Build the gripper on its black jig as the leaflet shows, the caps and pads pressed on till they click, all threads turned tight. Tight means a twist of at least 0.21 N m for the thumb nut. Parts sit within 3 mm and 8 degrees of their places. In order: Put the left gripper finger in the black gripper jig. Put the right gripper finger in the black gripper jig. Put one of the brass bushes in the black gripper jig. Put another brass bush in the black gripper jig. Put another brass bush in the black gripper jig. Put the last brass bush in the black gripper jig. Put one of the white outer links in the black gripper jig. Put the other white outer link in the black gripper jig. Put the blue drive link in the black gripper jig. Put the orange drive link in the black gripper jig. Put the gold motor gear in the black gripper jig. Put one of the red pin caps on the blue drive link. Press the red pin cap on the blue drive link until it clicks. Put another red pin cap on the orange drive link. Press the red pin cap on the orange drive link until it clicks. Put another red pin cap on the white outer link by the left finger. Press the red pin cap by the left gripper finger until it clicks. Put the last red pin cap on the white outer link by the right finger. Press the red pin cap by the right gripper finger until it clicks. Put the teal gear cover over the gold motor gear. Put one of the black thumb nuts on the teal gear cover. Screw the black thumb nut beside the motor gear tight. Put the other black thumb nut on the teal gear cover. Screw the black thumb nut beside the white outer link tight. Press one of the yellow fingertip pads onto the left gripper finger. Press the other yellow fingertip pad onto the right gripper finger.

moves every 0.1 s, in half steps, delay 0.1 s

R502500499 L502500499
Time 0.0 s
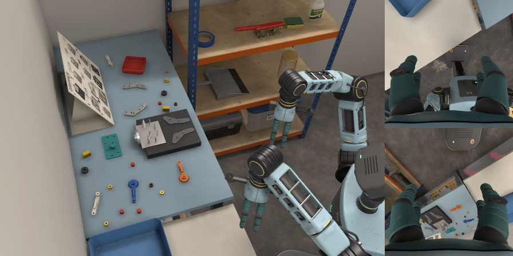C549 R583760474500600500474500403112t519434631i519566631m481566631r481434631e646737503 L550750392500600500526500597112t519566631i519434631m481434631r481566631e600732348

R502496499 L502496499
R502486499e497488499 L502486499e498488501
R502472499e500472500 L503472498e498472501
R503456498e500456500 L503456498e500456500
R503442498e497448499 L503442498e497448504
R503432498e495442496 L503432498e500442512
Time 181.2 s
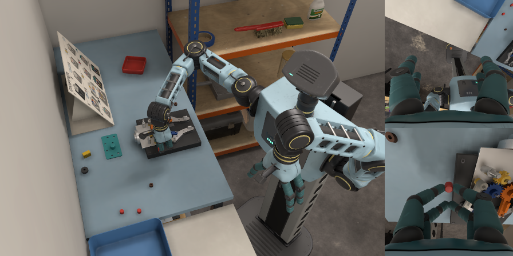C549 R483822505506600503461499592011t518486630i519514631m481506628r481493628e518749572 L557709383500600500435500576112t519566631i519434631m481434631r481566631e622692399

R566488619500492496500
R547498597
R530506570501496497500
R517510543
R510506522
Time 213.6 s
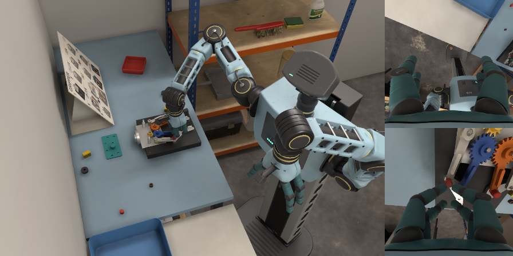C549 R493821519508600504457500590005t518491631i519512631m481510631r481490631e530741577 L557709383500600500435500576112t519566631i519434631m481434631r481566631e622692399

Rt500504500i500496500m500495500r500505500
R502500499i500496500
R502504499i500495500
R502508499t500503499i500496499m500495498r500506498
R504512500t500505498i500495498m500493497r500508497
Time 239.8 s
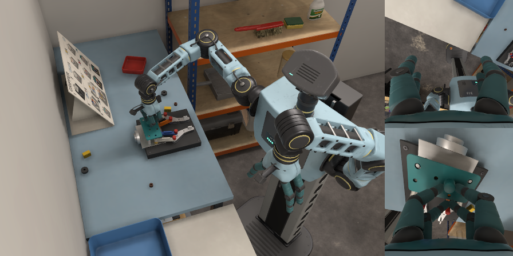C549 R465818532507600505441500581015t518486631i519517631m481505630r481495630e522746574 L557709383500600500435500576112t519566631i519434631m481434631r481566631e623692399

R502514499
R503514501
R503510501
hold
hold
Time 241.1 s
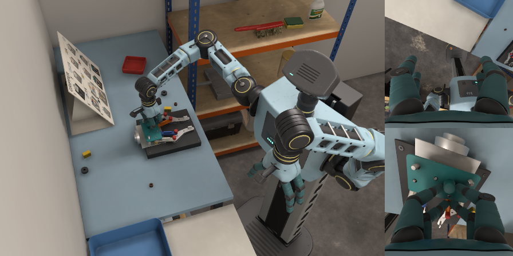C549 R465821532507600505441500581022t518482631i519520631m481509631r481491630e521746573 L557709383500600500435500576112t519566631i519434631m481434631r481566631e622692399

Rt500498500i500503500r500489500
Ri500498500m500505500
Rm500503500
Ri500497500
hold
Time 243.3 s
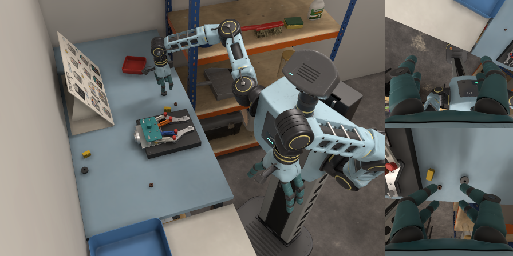C549 R476816590509600502464501593040t518472631i519528631m481528631r481472631e545739581 L557709383500600500435500576112t519566631i519434631m481434631r481566631e622692398

R514564558
R509550532
R505528513
hold
hold
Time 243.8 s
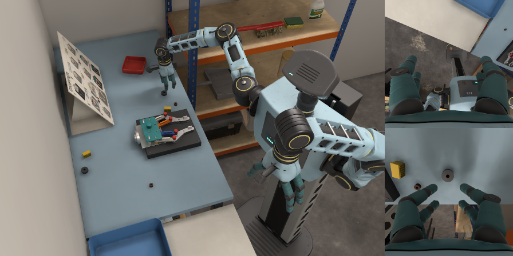C549 R479826601509600503468500595040t518472631i519528631m481528631r481472631e543743582 L557709383500600500435500576112t519566631i519434631m481434631r481566631e622692398

hold
R502500499
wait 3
R502502499500496500500
R501510497500492500500
R499522498500482500500
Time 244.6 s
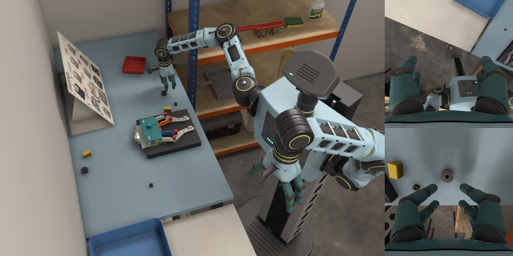C549 R478827600508600503466500594040t518472631i519528631m481528631r481472631e543743582 L557709383500600500435500576112t519566631i519434631m481434631r481566631e622692398

R496532497500474500500
R495538498498470501500
R496542497498474501500
R498538497501482502500
R499530498501490502500t500506500i500494500m500494500r500505500
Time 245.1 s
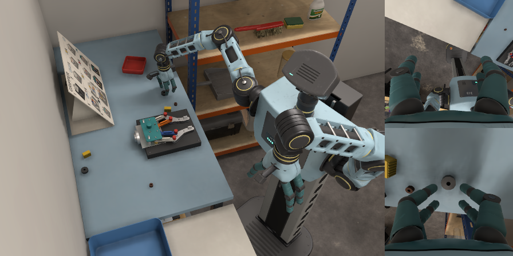C549 R477835600508600504451501587040t518472631i519528631m481528631r481472631e540746581 L557709383500600500435500576112t519566631i519434631m481434631r481566631e622692398

R502520499t500502500i500498500m500498500r500502500
R502512499t500505499i500491498m500491498r500508498
Rt500505500i500495500m500495500r500504500
hold
Rt500504500i500497501m500497501r500503501
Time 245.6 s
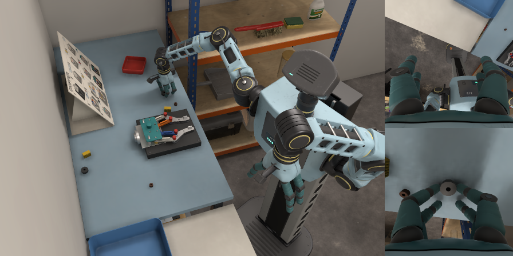C549 R477838600507600504449500586026t518479631i519521631m481520631r481478630e539747581 L557709383500600500435500576112t519566631i519434631m481434631r481566631e622692398

Rt500498500i500501500m500496501r500503501
Rr500504500
Rt500504499i500495499m500497499r500503499
Rt500510497i500486496m500490496r500510496
Rt500514496i500480493m500484493r500516494
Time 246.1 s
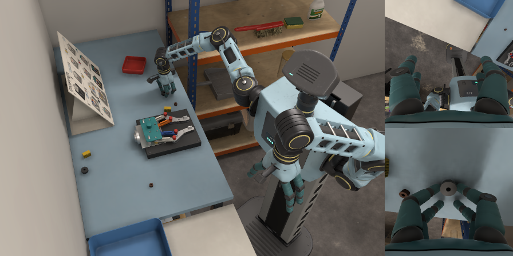C549 R477838600507600504449500586024t518480631i519520631m481514630r481484630e539747581 L557709383500600500435500576112t519566631i519434631m481434631r481566631e622692398

Rt500513496i500480492m500485493r500515494
Rt500514496i500479492
R503496501t500513496
R503490501m500494498
R502478499
R502464495
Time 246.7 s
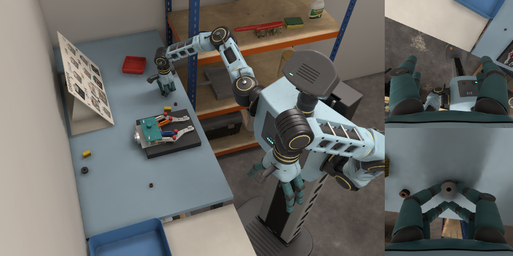C549 R477837600507600504449500586022t518481631i519519631m481505627r481493627e539746581 L557709383500600500435500576112t519566631i519434631m481434631r481566631e622692398

R500448475e520486503
R497430445500502500500
R491424409500504500500
R487428377500506500500
R483438358499506498500
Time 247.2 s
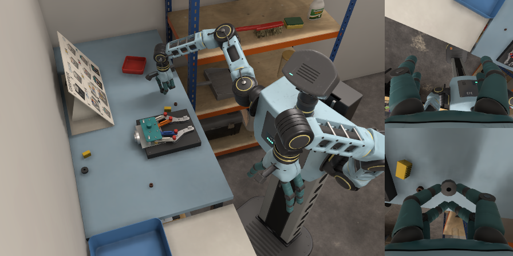C549 R476826591507600504450500587022t518481631i519519631m481505627r481493627e543741581 L557709383500600500435500576112t519566631i519434631m481434631r481566631e622692398

R481450346499506498500e478492494
R481458341499506498500e466500492
R480466337499506498500e456510490
R482470336499508498500e445518487
R482476336498508501500
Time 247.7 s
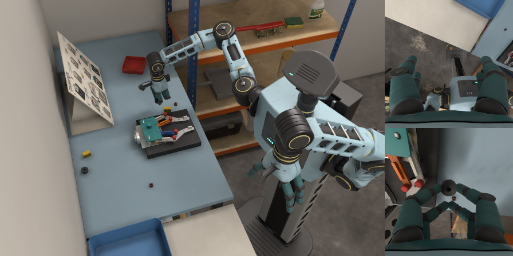C549 R471817560508600505454499589022t518481631i519519631m481505627r481493627e536741579 L557709383500600500435500576112t519566631i519434631m481434631r481566631e622692399

R480480337498508501500
R481486339498506501500
R483492349498506501500
R485500366
R489504394498504501500
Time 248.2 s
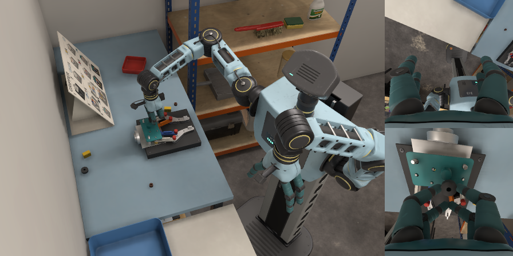C549 R467814529508600504458499591022t518481631i519519631m481505627r481493627e520747573 L557709383500600500435500576112t519566631i519434631m481434631r481566631e622692399

R495510425
R498508455
R501506477
hold
hold
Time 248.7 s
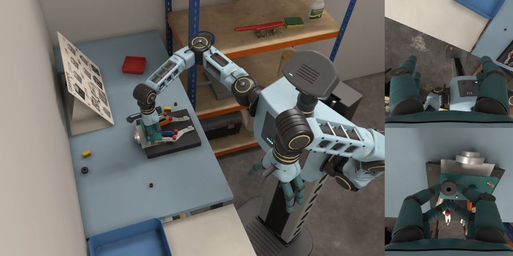C549 R466816516508600504459500591022t518481631i519519631m481505627r481493627e514750569 L557709383500600500435500576112t519566631i519434631m481434631r481566631e622692399

R503500498500502500500
hold
R503498501
hold
hold
hold
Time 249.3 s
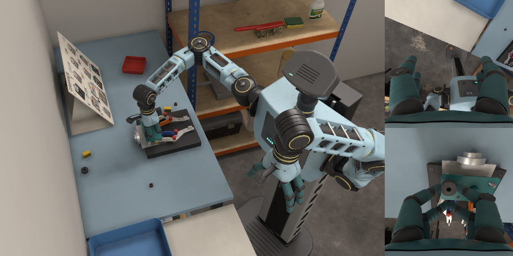C549 R466816516508600504460500592022t518481631i519519631m481505627r481493627e514750569 L557709383500600500435500576112t519566631i519434631m481434631r481566631e622692399

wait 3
R502500499
R503502498499498498500
R503506498
R503508498
R503510501
R503510501
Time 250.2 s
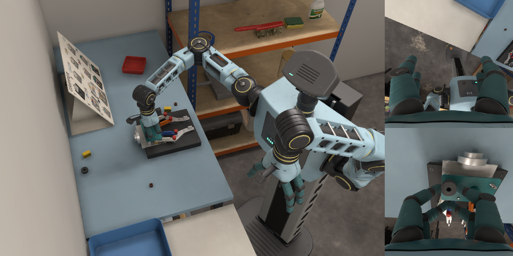C549 R466817516509600503459501591022t518481631i519519631m481505627r481493627e514751569 L557709383500600500435500576112t519566631i519434631m481434631r481566631e622692399

R503510501
R502510499
R502510499
R502510499
R503508501
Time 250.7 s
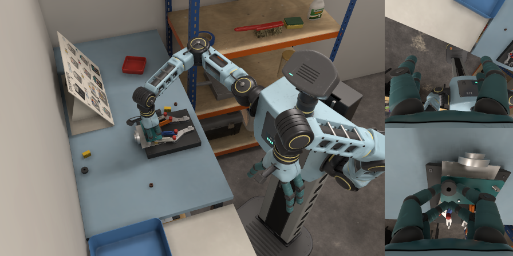C549 R466820516509600503459501591022t518481631i519519631m481505627r481493627e513751568 L557709383500600500435500576112t519566631i519434631m481434631r481566631e622692399

hold
R503498501
hold
hold
hold
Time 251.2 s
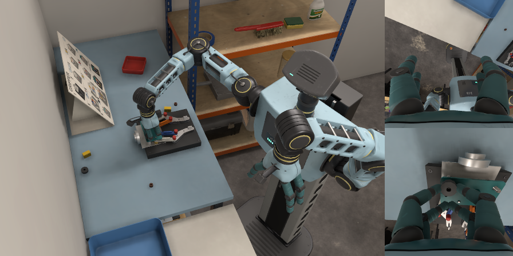C549 R466820516509600503459501591022t518481631i519519631m481505627r481493627e513751568 L557709383500600500435500576112t519566631i519434631m481434631r481566631e622692399

hold
hold
R505498497501524502500t500512496i500481492m500496497r500504498
R508496493501552502500t500510497i500483494m500498499r500502499
R507496487501592502500t500509498i500485495m500500499r500501500
R505498481500624500500i500486495m500501500r500500501
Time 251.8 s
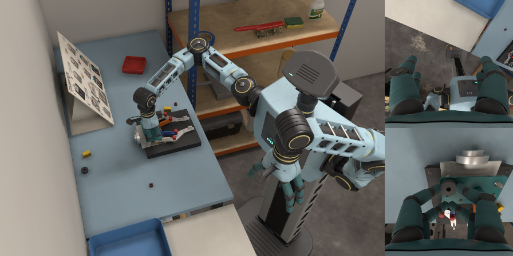C549 R466820515508600502481500598022t518480631i519519631m481506627r481493627e514751568 L557709383500600500435500576112t519566631i519434631m481434631r481566631e622692399

R502498478498644501500t501508498r500499501
R497498479498654501500i500488496m500501501r500498501
R491498480500658500500t500506498i500489497m500502501r500497501
R488498482500660500500i500490497m500503502r500497501
R483498486500660500500t500505498i500491497m500503501r500497500
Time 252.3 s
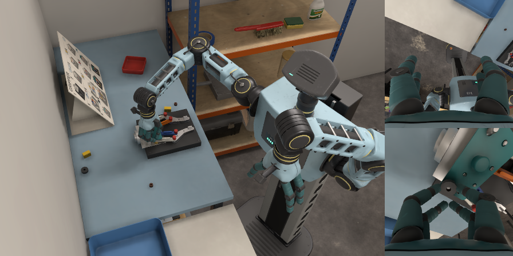C549 R465820511506600494575500566023t518480631i519520631m481508628r481490628e514750569 L557709383500600500435500576112t519566631i519434631m481434631r481566631e622692399

R481498490498658501500r500498500
R479498496498658501500i500490497m500501500
R479498500498658501500t500508498i500486495m500496499r500504499
R481498506498658501500t500511497i500481493m500492497r500508497e499508503
R481498511498658501500t500512496i500480492m500491496r500509496e500508500
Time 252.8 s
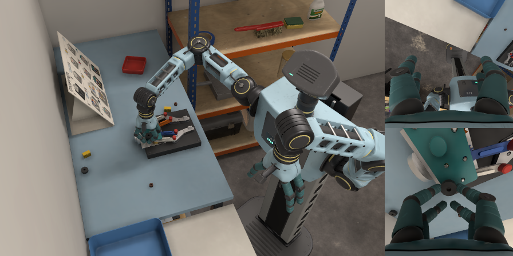C549 R460820510497600492593500464023t518481631i519519631m481507628r481491628e514750569 L557709383500600500435500576112t519566631i519434631m481434631r481566631e622692399

R485498515498658501500t500511497i500482494m500496498r500504498
R487498518500658500500t500508498i500485495m500500499r500501500
R494498522500658500500t500507498i500487496m500502501r500498501
R497498523500656500500t500505499i500491497
R502498520500636500500t500502499i500497499m500499500r500500499
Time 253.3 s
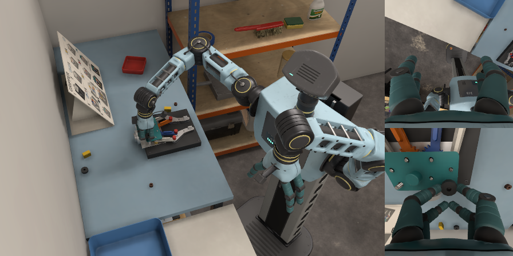C549 R457820514492600499511500401023t518481631i519520631m481507628r481491628e514750569 L557709383500600500435500576112t519566631i519434631m481434631r481566631e622692399

R503498514501604502500t500499500i500501500m500500499
R503496505501544502500t500497500i500503500m500502500r500498500
R501496497500484500500t500495500i500505500m500505500r500495501
R503496489500424500500t500494500i500506500m500513503r500489503
R504498482500382500500t500497500i500502500m500514503r500488503
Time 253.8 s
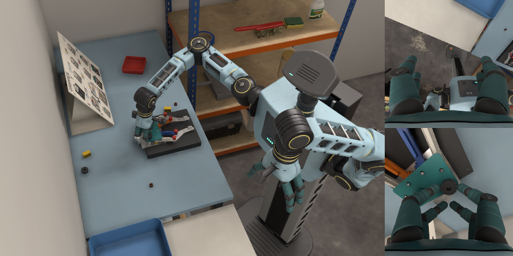C549 R457820515491600501485500401034t518475631i519525631m481512628r481487628e514750569 L557709383500600500435500576112t519566631i519434631m481434631r481566631e622692399

R507498480500356500500m500512503r500489503
R511498478500346500500t500501500
R514498481500342500500m500504501r500496501
R518498483500342500500
R522498486500342500500r500498500e499508503
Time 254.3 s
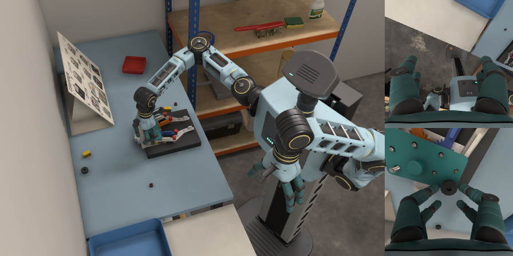C549 R459820511495600493577500436034t518475631i519525631m481524631r481476631e514750569 L557709383500600500435500576112t519566631i519434631m481434631r481566631e622692399

R525498491501342502500
R525498495500342500500
R526498502500340500500
R524498507500340500500
R522498511500342500500
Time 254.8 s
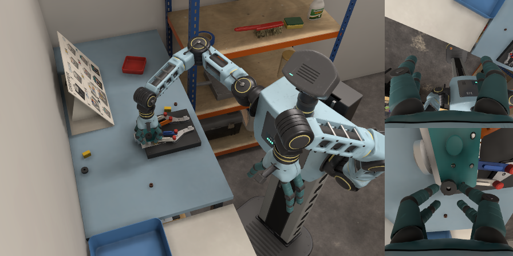C549 R464819510503600492592500540034t518475631i519525631m481524631r481475631e514750569 L557709383500600500435500576112t519566631i519434631m481434631r481566631e622692399

R520498516500342500500
R517498518500342500500t500505500i500494500m500495500r500504500
R512498521500342500500
R507498521500346500500t500505500i500494500m500495500r500504500
R504498520502366499500t500504500i500496500m500496500r500504500
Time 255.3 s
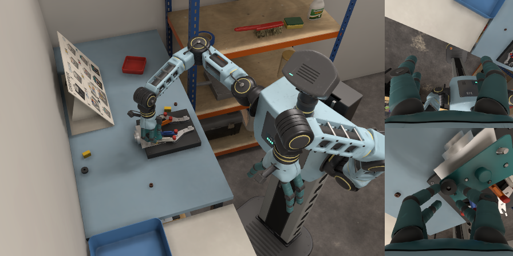C549 R466819514508600499508500600026t518479631i519521632m481520631r481478631e514750569 L557709383500600500435500576112t519566631i519434631m481434631r481566631e622692399

R502498515500396500500t500502499i500497499m500499500r500501500
R502498508500456500500t500510496i500485494m500487495r500512496
R503500498500516500500t500517493i500474488m500477489r500523490
R505498488500578500500t500519492i500471486m500476488r500525489
R504498482500618500500i500472487m500485492r500516492e498506501
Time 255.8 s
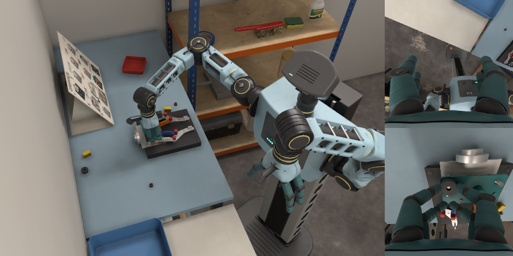C549 R466820515509600502482500598022t518481630i519519631m481505625r481493626e514750568 L557709383500600500435500576112t519566631i519434631m481434631r481566631e622692399

R500498479500644500500t500517494i500474489m500491496r500509496e501506502
R495498478500654500500t500515495i500476490m500493497r500507497e500506500
R491498480500658500500t500514495i500478491m500494498r500505498e498506501
R486498483500658500500i500479492m500496498r500504498e500502500
R483498486498658501500t501512496i500481493m500497499r500503499
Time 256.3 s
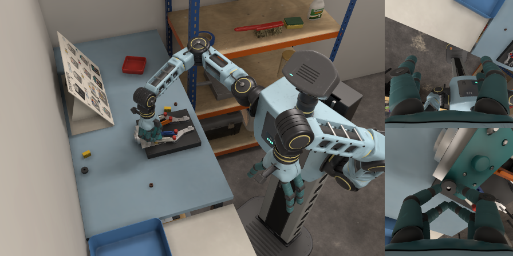C549 R465820511506600494575500566022t518481630i519519631m481505626r481493627e514751569 L557709383500600500435500576112t519566631i519434631m481434631r481566631e622692399

R482498492499658503500i500482493m500498499r500502499
R480498497501658502500t500511497i500483494m500499500r500501500
R479498503500660500500t500510497
R481498506498660501500i500484495m500499500r500501500
R482498512498660501500t500509497i500485495m500501500r500500499
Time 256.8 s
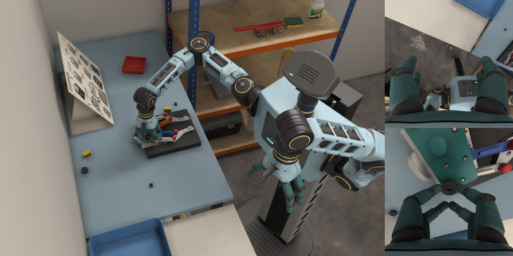C549 R460820510497600492593500464022t518481631i519520631m481506627r481492627e514750569 L557709383500600500435500576112t519566631i519434631m481434631r481566631e623692399

R485498515498658501500i500486495r500499500
R490498519500658500500t500508498i500486496m500501501
R494498522500658500500
R498498522500654500500t500507498i500489496m500499500
R502498520501634502500t500502499i500496499m500500499
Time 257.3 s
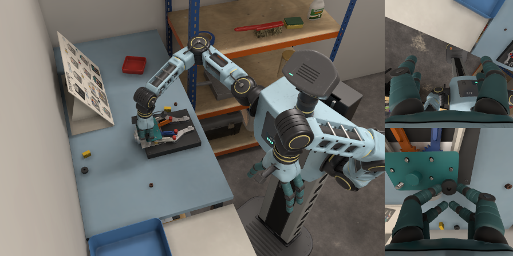C549 R457820514492600499511500401023t518481631i519520631m481507628r481491627e514750569 L557709383500600500435500576112t519566631i519434631m481434631r481566631e623692399

R504498516501606502500t500499500i500501500m500501499r500499500e497506499
R503498510501568502500t500497500i500503500m500504500r500497500e501506502
Rt500495500i500505500m500506501r500495501e498510501
R503498501500514500500t500494500i500505500m500512503r500489503
Rt500497500i500502500m500512503r500489503
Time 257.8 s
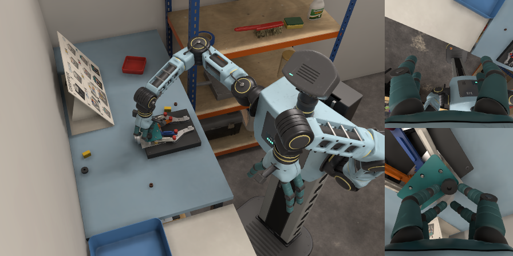C549 R457820516492600504463500407033t518476631i519525632m481513628r481486628e514751569 L557709383500600500435500576112t519566631i519434631m481434631r481566631e622692399

Rm500511502r500490502
Rm500507501r500494501
Rm500504501r500496501
R502498499500488500500
R503500496498464501500m500502501
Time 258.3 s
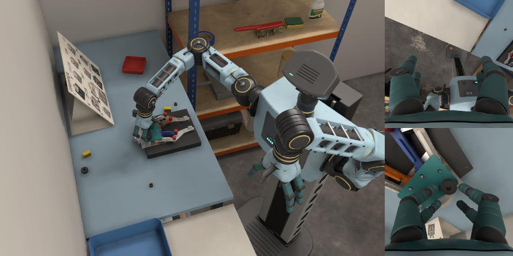C549 R457820516492600504464500407035t518474631i519526632m481524630r481476631e514751569 L557709383500600500435500576112t519566631i519434631m481434631r481566631e622692399

R501500490498430501500
R503498485500392500500
R504498479500364500500
R508498477500350500500
R513498479501344502500
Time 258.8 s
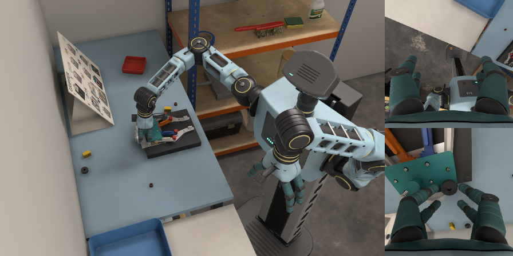C549 R458820513492600497533500406035t518474631i519526632m481525631r481475631e514750569 L557709383500600500435500576112t519566631i519434631m481434631r481566631e622692399

R517498481501342502500
R520498487501342502500
R524498489500342500500
R524498494500342500500
R526498497500342500500
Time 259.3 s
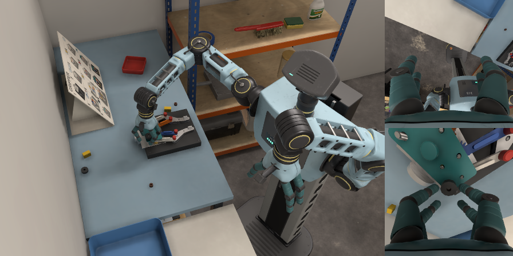C549 R461820510499600492599500486035t518474631i519526632m481525631r481475631e514750569 L557709383500600500435500576112t519566631i519434631m481434631r481566631e622692399

R525498504500342500500
R524498510500340500500
R521498513500340500500
R519498517500342500500e497506499
R513498520500342500500t501505500i500494499m500495500r500505500e497508499
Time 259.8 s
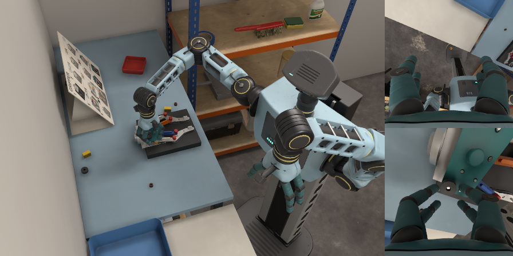C549 R465820511507600495558500582035t518474631i519526632m481525631r481475631e514750569 L557709383500600500435500576112t519566631i519434631m481434631r481566631e622692399

R510498522500342500500e501506502
R504498520500354500500t500505500i500494500m500495500r500505500
R503498517500378500500t500501500i500499500m500499500r500501500
Rt500507498i500490497m500490497r500510497
R504500503500486500500t500515494i500477490m500478491r500522491
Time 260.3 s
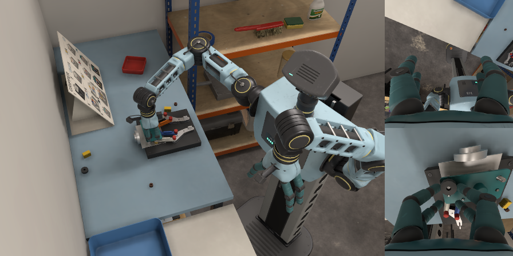C549 R466820515508600502470500595025t519479631i519521631m481519631r481482631e514750569 L557709383500600500435500576112t519566631i519434631m481434631r481566631e622692399

R505500493500548500500t500523490i500466482m500468483r500531483
R504498486500600500500t500521491i500468484m500478487r500522487
R501498481500634500500i500469485m500485492r500515492
R497498479500650500500t500519493i500471487m500487494r500513494
R493498479500656500500t500518493i500473488m500488494r500512494
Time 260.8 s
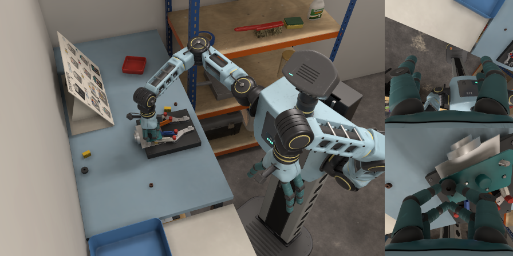C549 R466820513508600497530500595022t519481630i519519630m481506626r481495626e514750569 L557709383500600500435500576112t519566631i519434631m481434631r481566631e622692399

R489498481500658500500t500517494i500474489m500489495r500511495
R485498485498658501500t500516494i500476489m500491495r500509495
R483498489498660501500t500515495i500477490m500492496r500508496
R481498495498660501500t500514496i500478492m500493497r500507497e501502502
R479498500500660500500t500513496i500479492m500494497r500506497e501506502
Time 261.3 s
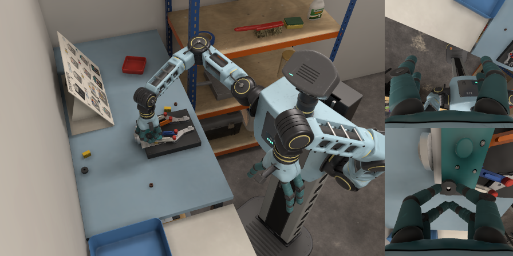C549 R463820510501600491599500517022t518481630i519519631m481506627r481494627e514750569 L557709383500600500435500576112t519566631i519434631m481434631r481566631e622692399

R480498504500658500500i500480493m500495498r500505498e501504502
R480498509500658500500t500511496i500482493m500496498r500503498e501502502
R484498513498658501500t500510497i500483494m500498499r500502499e500500500
R487498518498658501500t500509498i500485495m500499500r500501500e500502500
R491498521498658501500r500501500
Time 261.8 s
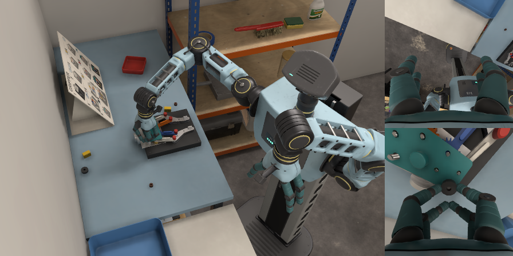C549 R458820511493600495561500420023t518481631i519520631m481507627r481493627e514750569 L557709383500600500435500576112t519566631i519434631m481434631r481566631e622692399

R495498524500658500500t501508498i500486495m500499500
R500498521500646500500t500504499i500492498m500499500r500501500
R503500519500622500500t500499500i500499500r500500499
R504498511t500497500i500502500m500502500r500498500
R502498503500514500500t500496500i500504500m500504500r500496500
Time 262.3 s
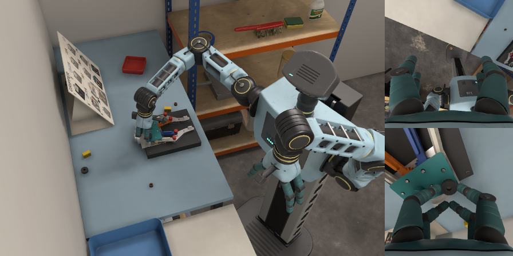C549 R457820515492600502473500404026t518479631i519522632m481507628r481492627e514750569 L557709383500600500435500576112t519566631i519434631m481434631r481566631e622692399

R501498493500452500500t500494500i500505500m500511502r500489502
R502498483500400500500t500497500m500513503r500487503
R504498479500368500500i500501500m500512503r500488503
R508498477501350502500r500492502
R513498479501344502500m500505501r500495501
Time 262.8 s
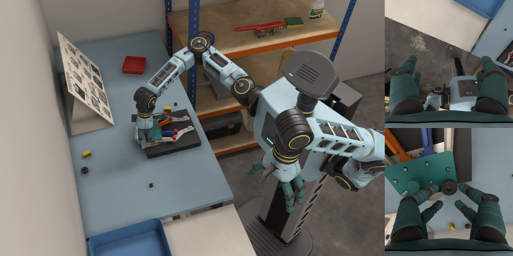C549 R458820513492600497533500406035t518475631i519526632m481522631r481478631e514750569 L557709383500600500435500576112t519566631i519434631m481434631r481566631e622692399

R517498481501342502500
R519498485500342500500m500502500
R524498489500342500500
R527498494500342500500e498506501
R527498499500342500500e501506502
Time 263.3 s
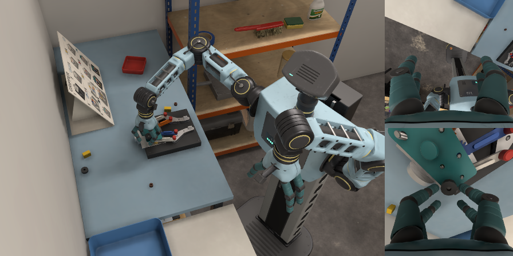C549 R461820510499600492599500485035t518475631i519526632m481525631r481476631e514750569 L557709383500600500435500576112t519566631i519434631m481434631r481566631e622692399

R525498504500342500500e498510501
R523498508500340500500e499504498
R520498512500340500500e497502499
R519498517500342500500e499498498
R513498520500342500500t500505500i500494499m500495500r500505500e497502499
